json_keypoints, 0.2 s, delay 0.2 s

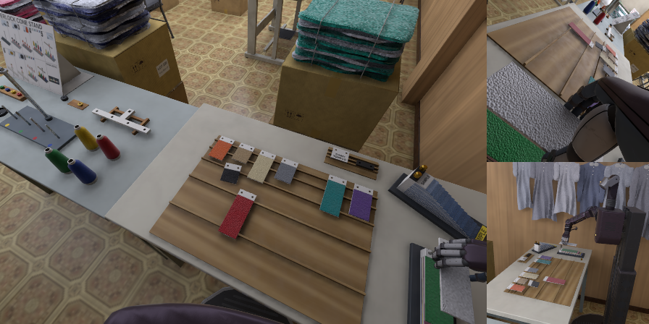R 333 -416 893, 0 0 -100, 18 98 0, 54, tips 13 5 105, 18 71 106, 3 71 105, -11 71 102, -23 68 92. Base. Head 15 54. Camera 120 15 1437, 56 16 -81, 26 -96 0
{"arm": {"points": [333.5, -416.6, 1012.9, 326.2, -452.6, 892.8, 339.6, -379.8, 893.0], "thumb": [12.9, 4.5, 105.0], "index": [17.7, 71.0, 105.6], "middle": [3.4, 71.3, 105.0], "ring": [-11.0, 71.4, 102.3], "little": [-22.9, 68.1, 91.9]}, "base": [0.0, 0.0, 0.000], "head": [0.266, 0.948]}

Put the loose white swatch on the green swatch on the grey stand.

{"arm": {"points": [332.0, -424.6, 1012.6, 326.4, -454.2, 892.7, 337.1, -396.1, 892.4], "thumb": [12.8, 14.2, 105.2], "index": [17.6, 65.8, 105.5], "middle": [3.4, 68.1, 104.4], "ring": [-10.8, 70.3, 102.5]}, "base": [-0.1, -0.2, 0.000]}
